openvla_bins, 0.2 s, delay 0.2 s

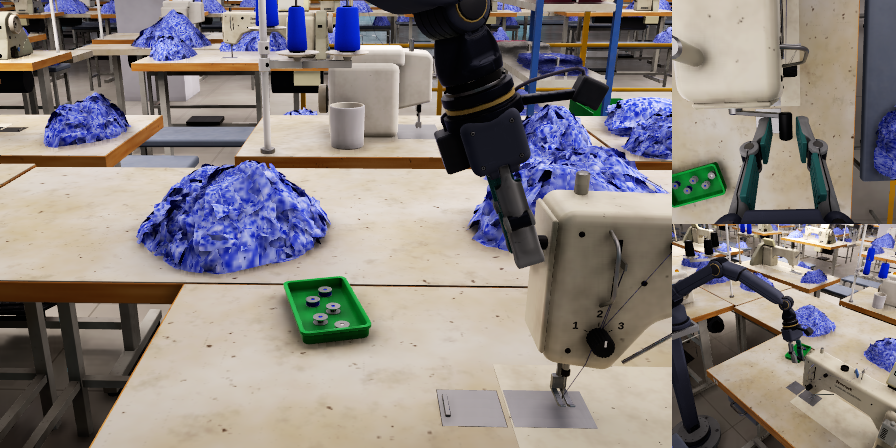R 177 17 665, 35 89 31, -3 34 -94, 27. Camera 462, -1 -94 -34

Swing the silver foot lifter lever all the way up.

118 128 129 128 128 128 76
